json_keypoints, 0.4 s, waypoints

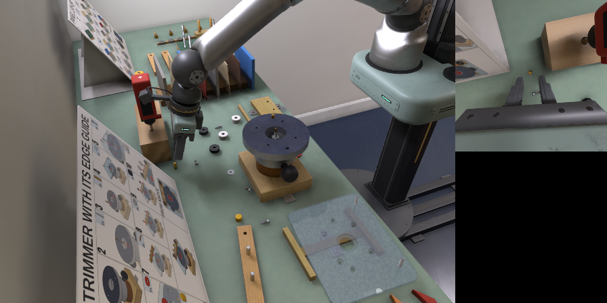R 754 117 61, 24 -4 -97, -17 -99 0, 27. Base. Camera 837 805 641, -22 -72 -66, -94 33 -5
{"arm": {"points": [725.2, 122.6, 177.2, 757.9, 140.6, 60.7, 750.0, 94.2, 60.9]}, "base": [0.0, 0.0, 0.000]}

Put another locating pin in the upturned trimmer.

{"arm": {"points": [728.0, 123.5, 167.6, 762.8, 141.2, 51.7, 754.8, 94.8, 51.8]}, "base": [-0.2, 0.0, 0.000]}
